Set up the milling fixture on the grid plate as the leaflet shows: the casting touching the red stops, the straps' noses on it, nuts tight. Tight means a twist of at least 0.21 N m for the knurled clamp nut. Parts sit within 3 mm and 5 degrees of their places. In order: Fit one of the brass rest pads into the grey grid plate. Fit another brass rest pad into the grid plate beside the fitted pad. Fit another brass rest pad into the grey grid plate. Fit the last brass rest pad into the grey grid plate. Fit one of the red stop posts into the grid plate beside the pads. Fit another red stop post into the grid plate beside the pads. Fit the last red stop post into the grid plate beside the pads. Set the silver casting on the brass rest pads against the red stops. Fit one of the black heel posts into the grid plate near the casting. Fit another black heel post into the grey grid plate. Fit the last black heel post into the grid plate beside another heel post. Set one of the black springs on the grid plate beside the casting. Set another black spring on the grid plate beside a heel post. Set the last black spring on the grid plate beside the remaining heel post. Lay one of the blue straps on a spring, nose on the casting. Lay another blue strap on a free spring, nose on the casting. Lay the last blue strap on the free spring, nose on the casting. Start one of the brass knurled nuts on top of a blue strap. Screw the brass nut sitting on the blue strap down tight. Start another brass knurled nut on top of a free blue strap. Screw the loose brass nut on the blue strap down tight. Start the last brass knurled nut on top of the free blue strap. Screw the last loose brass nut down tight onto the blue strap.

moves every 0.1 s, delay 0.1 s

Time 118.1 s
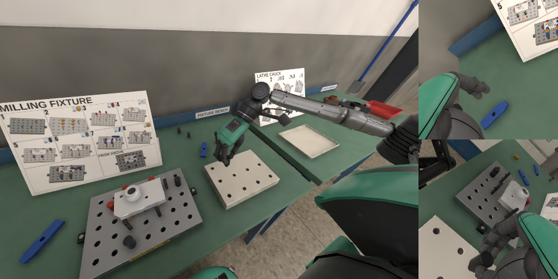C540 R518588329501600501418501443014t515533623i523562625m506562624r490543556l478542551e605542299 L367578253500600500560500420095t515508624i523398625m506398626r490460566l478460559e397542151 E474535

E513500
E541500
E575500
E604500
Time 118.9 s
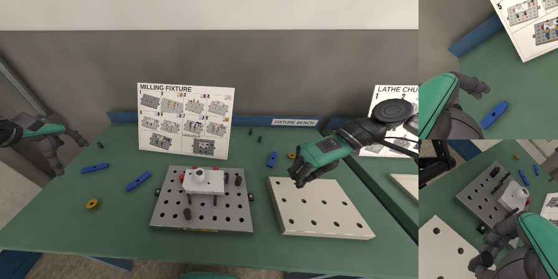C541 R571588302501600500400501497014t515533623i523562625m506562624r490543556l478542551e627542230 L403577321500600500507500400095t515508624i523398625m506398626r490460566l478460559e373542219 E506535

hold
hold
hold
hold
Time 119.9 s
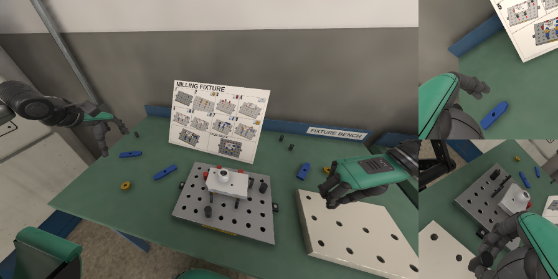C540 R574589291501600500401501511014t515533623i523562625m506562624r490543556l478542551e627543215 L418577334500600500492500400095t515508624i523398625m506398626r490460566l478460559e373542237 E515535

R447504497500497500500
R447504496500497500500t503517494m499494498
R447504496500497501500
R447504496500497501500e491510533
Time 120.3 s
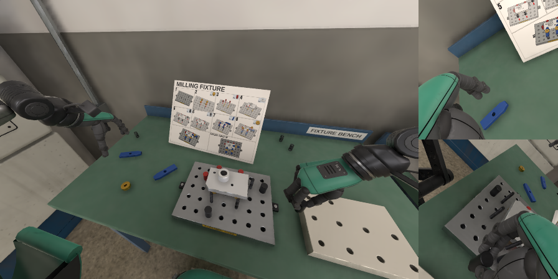C541 R554590289501600500400501506014t515533623i523562625m506562624r490543556l478542551e625547223 L418577334500600500492500400095t515508624i523398625m506398626r490460566l478460559e373542237 E515535

R447504497501496501500e488509537
R447504497501496501500
R448507497500497500500
R453510497500498500500
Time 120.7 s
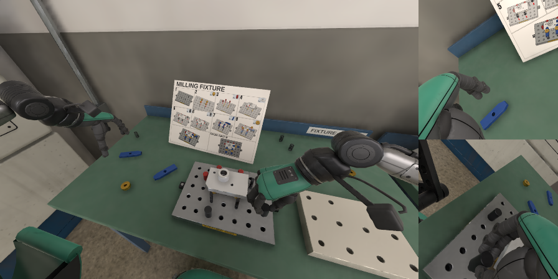C541 R531592288500600500400500501014t516533623i523562625m505562624r490543556l478542551e620552239 L418577334500600500492500400095t515508624i523398625m506398626r490460566l478460559e373542237 E515535

R468517498
R484521498501499501500
R495514499
hold
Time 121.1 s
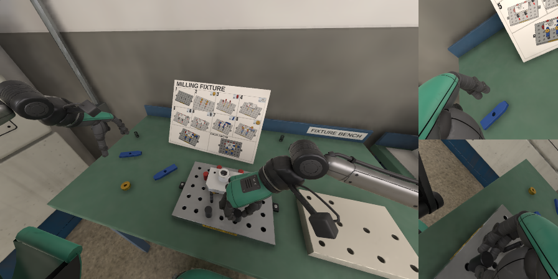C541 R516600286500600500400500498014t516533623i523562625m505562624r490543556l478542551e613558249 L418577334500600500492500400095t515508624i523398625m506398626r490460566l478460559e373542237 E515535

R501500500
hold
R500500500
R500501501499500502500t502516495i498487495m500495498
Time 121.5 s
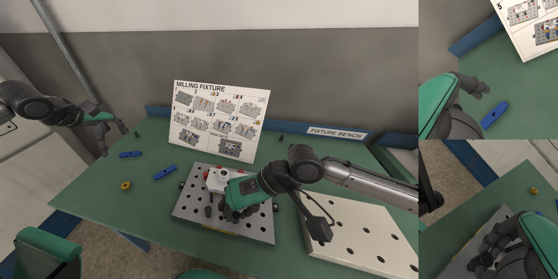C541 R516601287500600500400500498014t516533623i523562625m505562624r490543556l478542551e613558249 L418577334500600500492500400095t515508624i523398625m506398626r490460566l478460559e373542237 E515535

R500503503498500503500
R500506502
R500508501
R500510500
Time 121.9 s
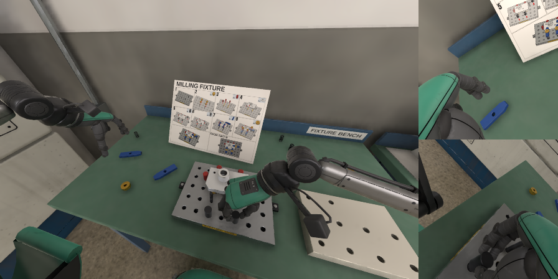C541 R516603287497600498400497498014t516533624i523562625m505561624r490543556l478542551e613560249 L418577334500600500492500400095t515508624i523398625m506398626r490460566l478460559e373542237 E515535

R500511499
R500507499
hold
Rt502518494i499488496m501497499
hold
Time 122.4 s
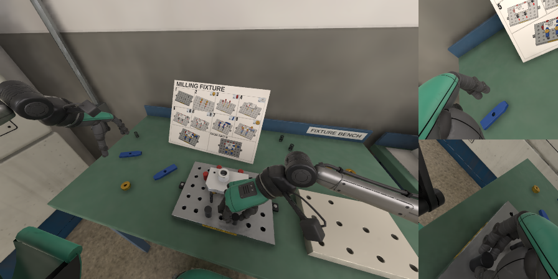C540 R516606287497600499400497498014t516532624i523561624m505561624r490543556l478542551e612561248 L418577334500600500492500400095t515508624i523398625m506398626r490460566l478460559e373542238 E515535

Rt501513496i499491497
Rt500505499i499497499m500499500
Rt500499500i499501500m499500500
Rt500499500i499501500m499501500
Rt500498500i499502500m499502500
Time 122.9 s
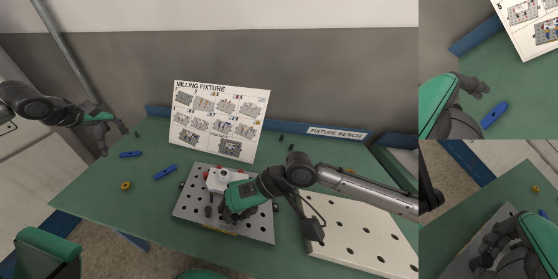C541 R516606287497600499400497498016t515531624i523562625m506561624r490543556l478542551e612561248 L418577334500600500492500400095t515508624i523398625m506398626r490460566l478460559e373542238 E515535

Rt500498500i500502500m500503500
Rt500493500i500506500m500507500r500499501l500499501
Rt500493500i501508501m501508501r500500503
Rt500494500i501506501r500499504l501498505
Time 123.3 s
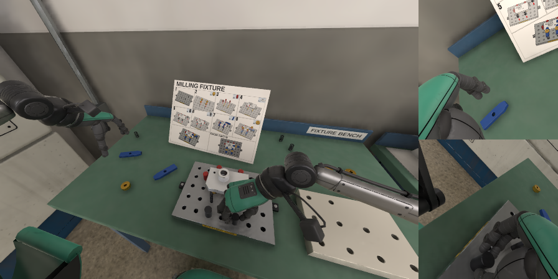C541 R516606287497600498400497498025t515526624i523567625m505567624r490542557l478541551e612561248 L418577334500600500492500400095t515508624i523398625m506398626r490460566l478460559e373542237 E515535

Rr500499503l501499504
R500498500r500497504
R500488501r500498504l500501503e502492502
R501476502500501500500l500500503
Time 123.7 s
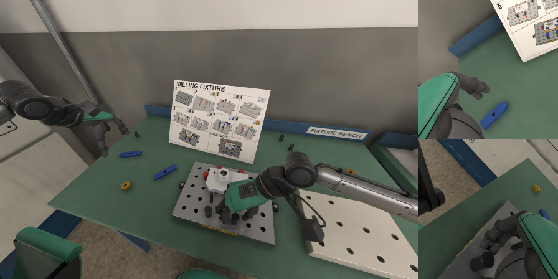C541 R516606287497600498400497498034t515522624i524571626m506571625r490540561l479540555e613560248 L418577334500600500492500400095t515508624i523398625m506398626r490460566l478460559e373542237 E515535

R507469509500504500500r500500502
R514469518500507500500r500500502
R522476529499511500500l500500501
R528484538499515500500r500500502
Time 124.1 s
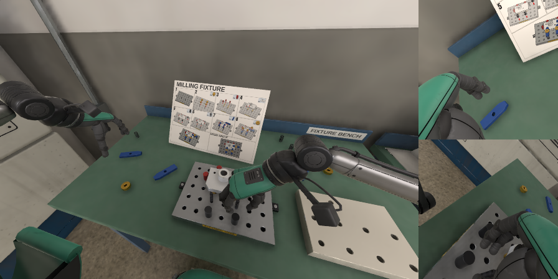C540 R520593293497600499400497506034t515522624i524571626m506571625r490540565l478540558e615555248 L418578334500600500492500400095t515508624i523398625m506398626r490460566l478460559e373542238 E515535

R531489542500517499500
R533491543500518499500l501499501e503490499
R533491544500518499500
R533491544500518499500
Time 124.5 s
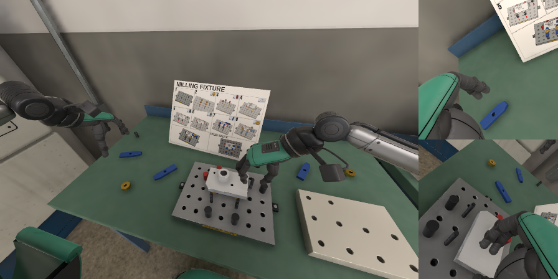C540 R532589309497600498404498528034t515522624i524571626m506571625r490540566l478540559e616552247 L418577334500600500492500400095t515508624i523398625m506398626r490460566l478460559e373542237 E515535

R532491544501517499500
R533492544501517499500
R533492544501518499500
R533491544501518499500e494491512
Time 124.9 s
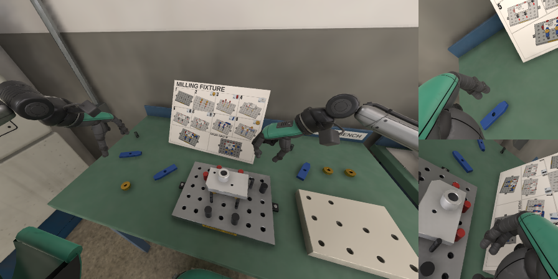C541 R546585328498600499415499552034t515522624i524571626m506571625r490540566l479539560e615550250 L418577334500600500492500400095t515508624i523398625m506398626r490460566l478460559e373542237 E515535

R532491544501518499500e492490515
R532491544501518499500e490491517
R532492544501518499500
R533492544501518498500
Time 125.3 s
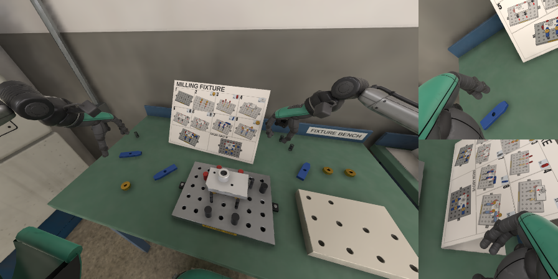C541 R560581348498600499432499573034t515522624i524571626m506571625r490540566l479539560e611546256 L418577334500600500492500400095t515508624i523398625m506398626r490460566l478460559e373542237 E515535

R533493544501517498500
R532496543501517499500
R529505540501516499500
R526516537501514498500
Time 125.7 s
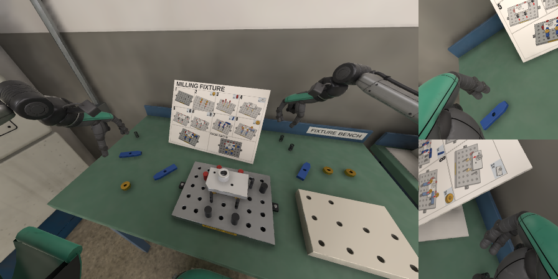C541 R576578369498600499456500590034t515522624i524571626m506571625r490540566l479539560e600543268 L418577334500600500492500400095t515508624i523398625m506398626r490460566l478460559e373542237 E515535

R520527529501511498500
R514534521501509499500
R510539513501506499500
R506539508501503499500
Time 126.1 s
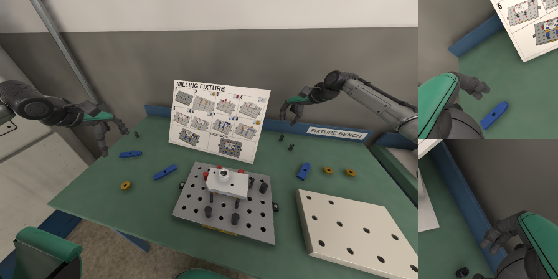C541 R584591380499600499471500596034t515522624i524571626m506571625r490540566l479539560e589546275 L418577334500600500492500400095t515508624i523398625m506398626r490460566l478460559e373542237 E515535

R502536505501501499500
R500529503
R500517501
hold
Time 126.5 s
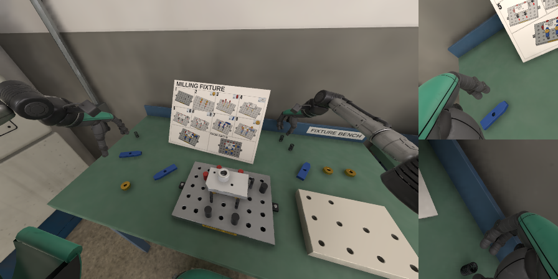C541 R585605382499600500472500596034t515522624i524571626m506571625r490540566l479539560e584550277 L418577334500600500492500400095t515508624i523398625m506398626r490460566l478460559e373542237 E515535

hold
hold
R500502498t500502500i500497500m500498500
R499505497500501499500t500504500i500494500m500496500
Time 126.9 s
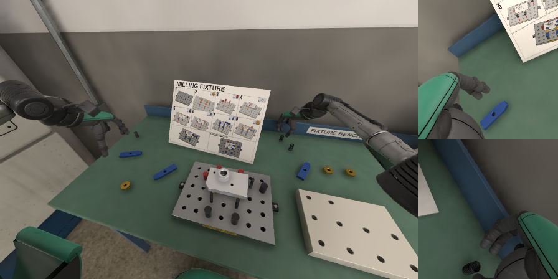C541 R585605382500600500472500596034t515522624i524571626m506571625r490540566l479539560e584550277 L418577334500600500492500400095t515508624i523398625m506398626r490460566l478460559e373542237 E515535

R500509498t500504500
R500510499t500504500i500496499m500496500
R499509499t500504500i500498499m500496500
R500506500t500501500i500498500m501500500
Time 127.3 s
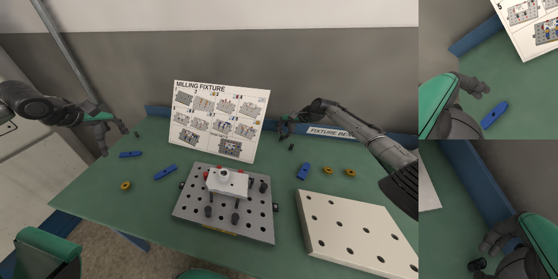C541 R585609381500600500473500596024t515527624i524565625m506567625r490540566l479539560e585552276 L418577334500600500492500400095t515508624i523398625m506398626r490460566l478460559e373542237 E515535

Rt500507498i499495499m500498499r500501498l500501499
R500500500t500501500i500501500m500500501r500501500l500501500
Rt500508498i499498499m500496499r500500499l500500499
Rt500498501i500502501m500500501r500500501l500500501
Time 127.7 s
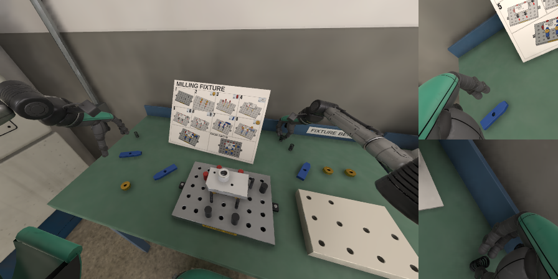C541 R585610381500600500473500596018t515531623i523563624m506565625r490541566l479540559e585553276 L418577334500600500492500400095t515508624i523398625m506398626r490460566l478460559e373542237 E515535

Rt500503499i500499500m500498499r499500500l500499500
Rt500496502i501502501m500500501r500500501
Rt500502501i500496500m500496500
hold
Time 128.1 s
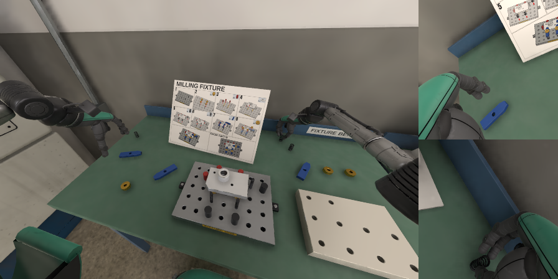C541 R585610381500600500473500596017t515531624i524563625m506563625r490540566l479539559e585553276 L418577334500600500492500400095t515508624i523398625m506398626r490460566l478460559e373542237 E515535

Rt500505500m500495500
Rt500505500i500496500m500496500
Rt499500500i501500500m500495500
Rt500505498i500499499m500499499r500500499
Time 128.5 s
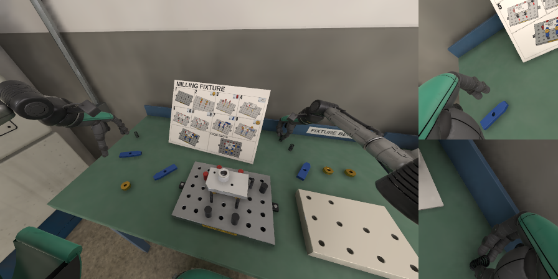C541 R585610381500600500473500596011t515533625i524559625m506559626r490540566l479539559e585553276 L418577334500600500492500400095t515508624i523398625m506398626r490460566l478460559e373542237 E515535

Rt501511496i499497498m500497497r500500497l500501498
R500499500t501512496i499496499m500498498l501500497
R499491499t501509497r500500497l501501497e507493497
R497480497t500508498i499495499m500496499r500500497l501501497e515491494
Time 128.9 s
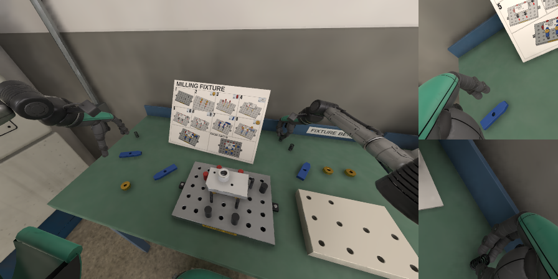C541 R585609381500600500473500596008t516536624i524560625m506559625r491540563l479539557e586552275 L418577334500600500492500400095t515508624i523398625m506398626r490460566l478460559e373542237 E515535

R492474489500499500500e526493486
R485473480500497500500r499500497l500500498e533494480
R479477472500496500500t500510497i499494498m499495498r499500497l500500498
R473483465500496501500t501511496l500500498
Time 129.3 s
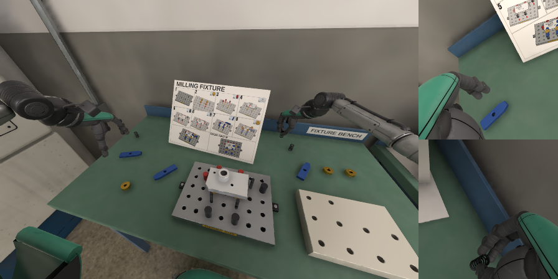C541 R579598374501600501470499595008t516536624i524560625m506558625r490540560l479540554e599549268 L418577334500600500492500400095t515508624i523398625m506398626r490460566l478460559e373542237 E515535

R470488461499496501500t501512496i499493498r500501497l500501498
R469490460499496501500t501512496m500494498l500501498
R468490459499495501500t500512496m500494497
R468490459499495500500e516494481
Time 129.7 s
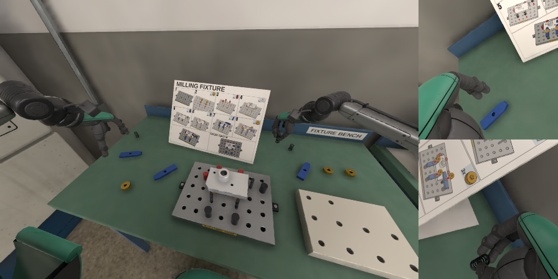C541 R568593359501600501465499594007t516537624i524559625m506558625r490541557l478541552e608549259 L418577334500600500492500400095t515508624i523398625m506398626r490460566l478460559e373542237 E515535

R468490460499495500500r500501499l500501499
R468489460499495501500
R468490460499495501500
R468490460499496500500i499493497r500502499
